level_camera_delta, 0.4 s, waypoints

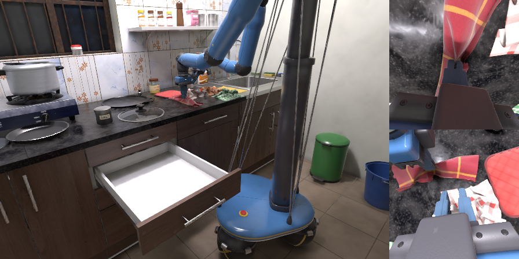R -32 270 1543, -51 73 -45, -66 0 75, 19. L -78 338 1418, -1 100 0, 80 1 60, 2. Base. Camera 1182, -1 37 93, 100 4 0

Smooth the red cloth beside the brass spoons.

R500500500 L501501500500500500502 B500500500
